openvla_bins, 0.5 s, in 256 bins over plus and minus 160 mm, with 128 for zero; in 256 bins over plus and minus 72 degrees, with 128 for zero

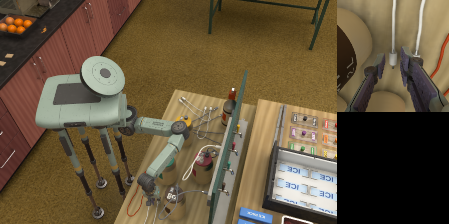R -71 517 1911, 19 62 76, -97 0 25, 27. Base. Camera 1822, -4 -67 -75

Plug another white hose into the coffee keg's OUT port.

132 143 145 129 127 129 57 128 128 128
